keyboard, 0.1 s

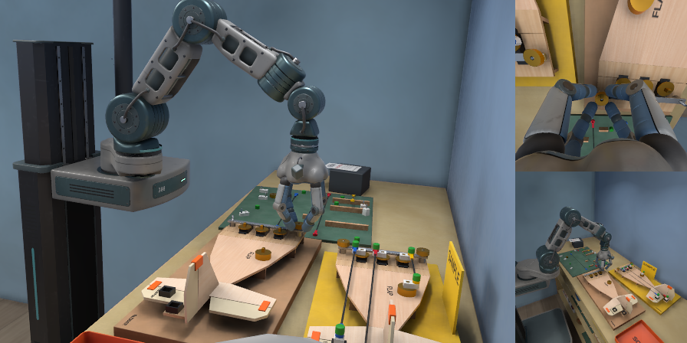R 108 370 1066, 0 100 0, -54 0 84, 28, tips 0 -24 157, 23 0 158, 0 24 157, -23 0 158. Base. Camera 1254, 1 24 97, 100 -4 0

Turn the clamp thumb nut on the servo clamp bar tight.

> q2 x9
